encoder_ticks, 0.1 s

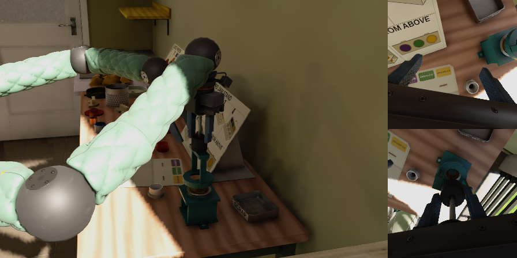R joints 102 54 -81 95 -82 108 -168, 793 -371 247, 0 0 -100, 50 -86 0, 42. L joints 100 16 -87 93 -98 73 39, 827 -181 178, 36 -30 -88, -64 -77 0, 104. Torso joints 478. Camera 407 -1232 637, 37 86 -37, 92 -38 3
3206,2666,1132,3128,1120,3276,141,42,3180,2235,1061,3102,932,2877,2487,104,478

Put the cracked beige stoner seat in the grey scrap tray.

3218,2686,1144,3151,1133,3291,176,32,3184,2200,1059,3083,924,2880,2503,93,478
